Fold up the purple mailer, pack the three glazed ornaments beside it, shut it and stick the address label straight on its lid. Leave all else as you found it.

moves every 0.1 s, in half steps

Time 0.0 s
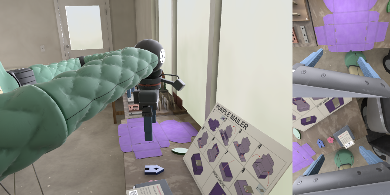C517 R505565393500600500488500401110e438529287 L479580542500600500488500401110e386543625

R497498498 L497496498
R497494498 L497494498
R498488499e507496508 L498488499e512490497
R498478499e507486508 L498478499e511480498
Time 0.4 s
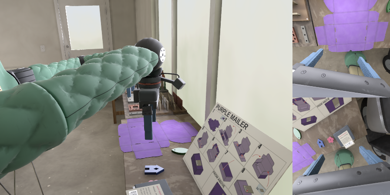C517 R505564393500600500488500401110e438528287 L480578542500600500488500401110e386542625

R497470498e507476508 L497468498e511470498
R497462498e507470508 L497462498e512466497
R497454498e508468509 L497454498e514466495
R497452498e508466509 L497450498e514464495
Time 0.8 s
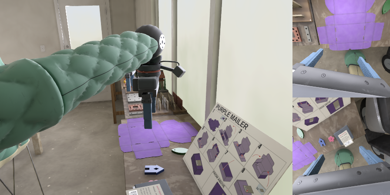C517 R505556393500600500488500401110e438521287 L479571542500600500488500401110e386535625

R498458499e508466509 L498456499e512462497
R498456499e508464509 L498456499e512460497
R497458498e507464508 L497456498e512460497
R497462498e507468508 L497460498e512462497
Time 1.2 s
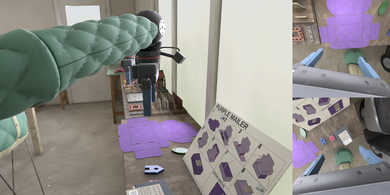C517 R505547393500600500488500401110e438512287 L479561542500600500488500401110e386527625

R497462498e507470508 L497460498e512464497
R497466498e508474509 L497466498e512466497
R497464498e508472509 L497464498e512466497
R498462499e508468509 L498460499e512464497
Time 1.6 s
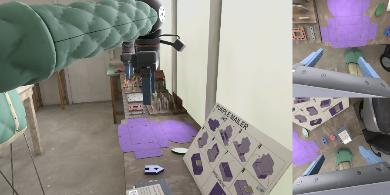C517 R505540393500600500488500401110e438504287 L479554542500600500488500401110e386519625

R497460498e508468509 L498460499e512464497
R497460498e507468508 L497460498e512464497
R497464498e508472509 L497464498e512466497
R497464498e508472509 L497462498e512464497
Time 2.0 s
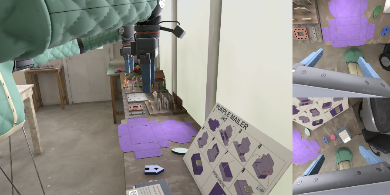C517 R505532393500600500488500401110e437496287 L480546542500600500488500401110e386511625

R497466498e508472509 L497464498e512464497
R498464499e508470509 L497462498e512466497
R498462499e508470509 L497462498e512466497
R497460498e508468509 L498460499e512464497
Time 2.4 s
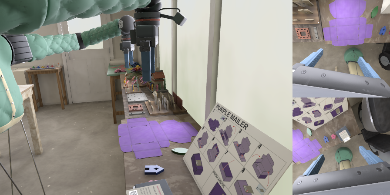C517 R505523393500600500488500401110e438489287 L480538542500600500488500401110e386504625

R497462498e507468508 L497462498e512464497
R497464498e508472509 L497464498e512466497
R497464498e508472509 L497462498e512466497
R497466498e508472509 L497464498e512466497
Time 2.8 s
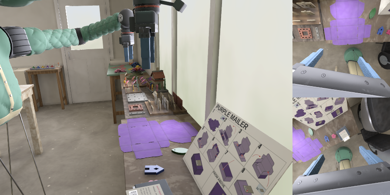C517 R505516393500600500488500401110e437481287 L479530542500600500488500401110e386496625

R497464498e508472509 L497462498e514468495
R496466499e508474509 L497464498e514468495
R496468499e508476509 L497468498e514468498
R497466498e508474509 L498466499e512468497
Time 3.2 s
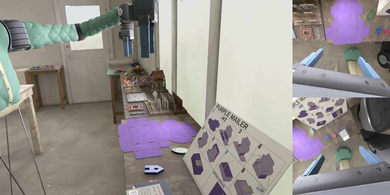C517 R505509393500600500488500401110e437474287 L479523542500600500488500401110e386489625

R497468498e508474509 L497468498e514470495
R497468498e508476509 L497466498e514470498
R497466498e508474509 L497466498e514466498
R497470498e508474509 L497470498e512466497
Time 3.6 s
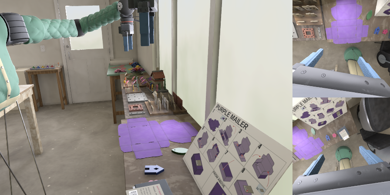C517 R505502393500600500488500401110e437467287 L480517542500600500488500401110e386482625

R497480498e510480507 L497478498e512472497
R497488498
hold
hold
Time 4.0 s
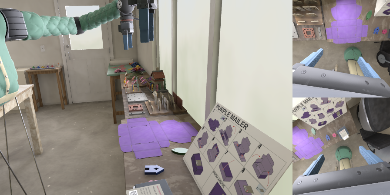C517 R505501393500600500488500401110e437464287 L479515542500600500488500401110e386479625

hold
L497494498
hold
B499503501
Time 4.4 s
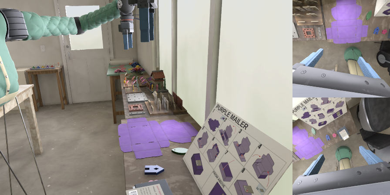C517 R505501393500600500488500401110e437464287 L480515542500600500488500401110e386479625

B495509504
B490518507
B487526510
B483532513
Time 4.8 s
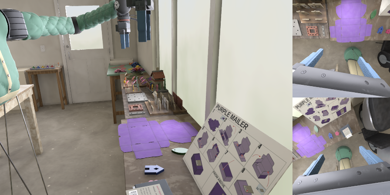C517 R502501406500600500490500400110e438464297 L473515554500600500491500400110e378479634

B480538516
B477543518
B475546520
B475546520
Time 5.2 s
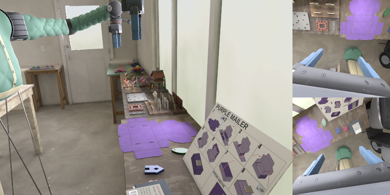C517 R497501433500600500495500400110e437464323 L460515580500600500496500400110e360479656

B476545519
L499494492 B477544519
B479539517
B482534515
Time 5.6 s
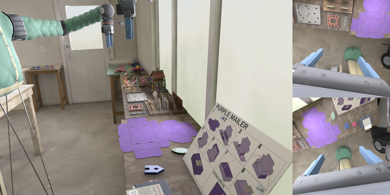C517 R488501466500600500502500400110e435464348 L442515610500600500502500400110e341479677

B485528512
B490520508
B494511505
hold
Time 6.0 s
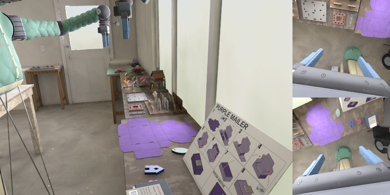C517 R484501477500600500504500400110e434465360 L435515620500600500504500400110e331479687

hold
R498498496
hold
hold
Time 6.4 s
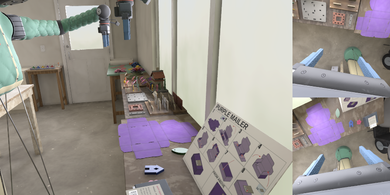C517 R485501476500600500504500400110e434464361 L436515619500600500504500400110e330479687

hold
hold
hold
hold
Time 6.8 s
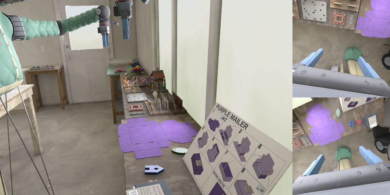C517 R484501477500600500504500400110e434464361 L435515620500600500504500400110e330479687

hold
R486524489510504510495 L503510490503506502500
R474550485524510521486 L506524482509512504500
R463574479536516532500 L512536471512518507500
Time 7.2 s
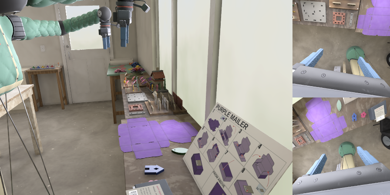C517 R481508475490599512498512401096e432471356 L437519617497600504498504400110e334479687

R450582480545522540487 L517540465514520508497
R440584487552530547500e446612432 L519546462516522509500
R435576496557538554487e433614429 L520550460517522511500
R440558510559546555500e430610439 L523552460517522508500
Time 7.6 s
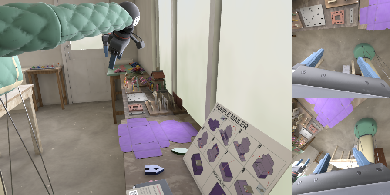C517 R468526473465577554464542417070e419494340 L442530609492598517480515403107e349480684

R450540520556552555486e429602448 L523552457517522508497
R465526523552554557500e433592459 L525552454515518507500
R480520523547558561487e435582466 L529552452512514504500
R497516523540558560500 L532550451509512504500
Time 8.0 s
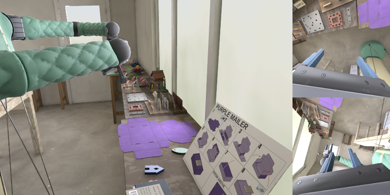C517 R462532478472535589418539459043e403512329 L448543599490595528467524409104e366483678

R507514520534556558500 L532546454508508503500
R508508513521536539500 L520528470506504499500
R502504504509514514500 L506508489
R496496502 L497498500
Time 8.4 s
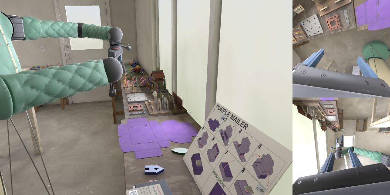C517 R464535480486518597404522482043e395521326 L453548594490594532464527410104e376485674

hold
R496496502500500500500 L497496500
hold
hold
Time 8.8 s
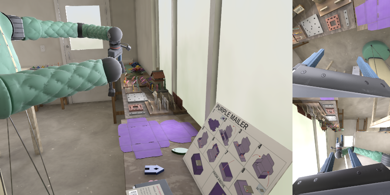C517 R464534481486518597404522483043e395521326 L452548594490594532464526410104e376485673

hold
R497496498 L497496498
L494494498
hold
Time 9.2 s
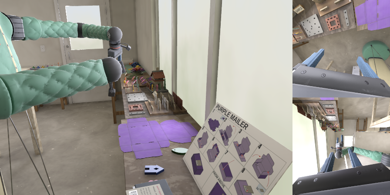C517 R464534481486518597404522482043e395521326 L452548594490594532464526410104e376485674

R496496499
hold
hold
R492512501504508518497 L501506488497496498500e517502491
R482528504505516536500 L505514476495490494500e520506490
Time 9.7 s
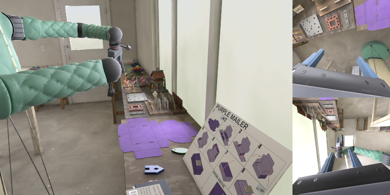C517 R464534481487517598404521483043e394521326 L452548594491595531465526410104e377485673

R478540506507524553495 L508522466494486488500e527510485
R477548507508530566489 L512530458491482486497
R477554507509534574500 L515536454488478486500
R481552508509536580494e481518495 L519538452487476485500
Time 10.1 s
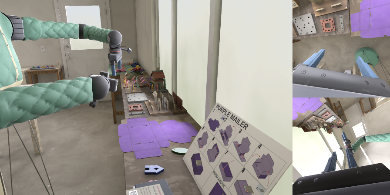C517 R459546483503508600405470506029e388526323 L455555585496597524481522404101e380488671

R486552509509538580500e490512500 L522540454485476486500
R492550511508538579493 L524544455484474488500
R493552512507540580500 L528546453484472488500
R496552512505540582493 L532548454484472488500
